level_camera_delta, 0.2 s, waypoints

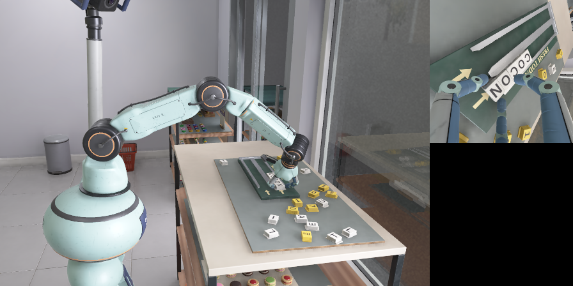R 261 606 1377, -9 78 62, 81 -31 50, 53, tips 0 -35 146, 30 17 146, -30 18 147. Base. Camera 658, 0 31 95, 100 -1 0

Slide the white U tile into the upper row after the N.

R500493500500500500499t500499500i500500500m500500500
